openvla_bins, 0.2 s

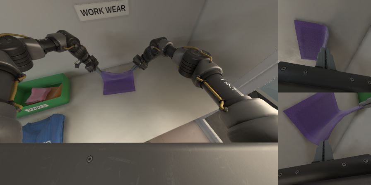R -49 -189 748, -63 32 70, -76 -43 -48, 2. L -308 -161 735, 29 43 85, -12 -87 48, 3. Base. Head 0 56. Camera 666, 0 -56 -83

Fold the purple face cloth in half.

128 129 137 129 131 131 9 128 130 137 129 128 128 1 128 128 128 128 128
